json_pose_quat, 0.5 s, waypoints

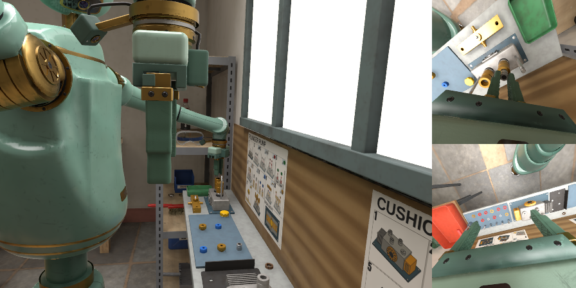R 276 -401 414, 0 0 -100, 0 100 0, 110. L 452 564 142, -1 0 -100, 67 74 0, 16. Base. Camera 299 -715 480, 11 98 -16, 99 -10 3
{"right": {"position": [0.276, -0.401, 0.414], "rotation": [0.000, 0.000, -1.000, 0.000], "gripper": 0.110}, "left": {"position": [0.452, 0.564, 0.142], "rotation": [0.003, -0.358, -0.934, 0.001], "gripper": 0.016}, "base": [0.000, 0.000, 0.000]}

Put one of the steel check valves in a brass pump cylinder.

{"left": {"position": [0.454, 0.563, 0.128], "gripper": 0.000}}
